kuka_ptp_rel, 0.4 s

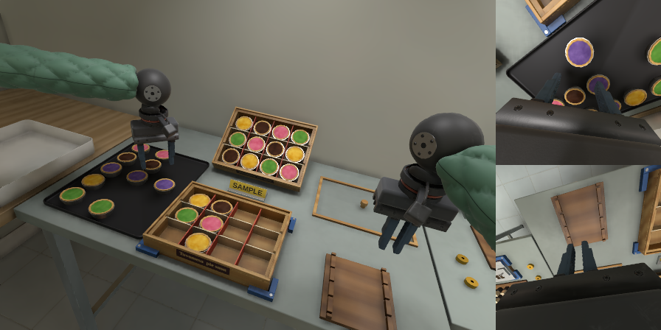R joints 92 106 -73 121 99 -106 38, 432 -676 143, 0 0 -100, 36 93 0, 14. L joints 106 9 -102 87 106 -81 99, 761 -183 73, 0 0 -100, -40 92 0, 64. Torso joints 455. Camera 82 -356 513, 84 -9 -53, -4 -99 11

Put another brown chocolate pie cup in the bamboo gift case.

R: PTP_REL {A1 0.02, A2 0.03, A3 0.03, A4 -0.03, A5 0.03, A6 -0.03, A7 -0.05}
L: PTP_REL {A1 -1.71, A2 0.94, A3 -1.27, A4 -5.12, A5 -0.76, A6 0.11, A7 -5.98}
